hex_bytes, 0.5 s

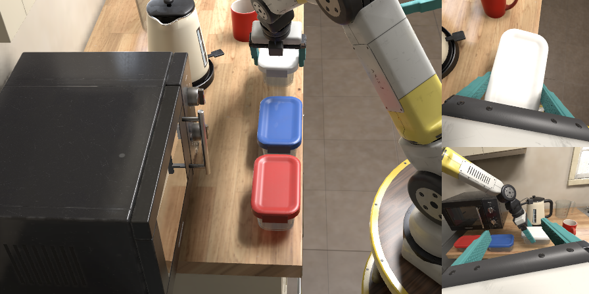R 330 705 1224, -97 22 1, -2 -13 99, 110. L 78 923 1307, 6 89 45, 99 0 -15, 97. Camera 1016, -5 68 73, 100 7 0

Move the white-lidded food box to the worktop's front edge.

7FF8038068008008000006A88508D38387E37952B8
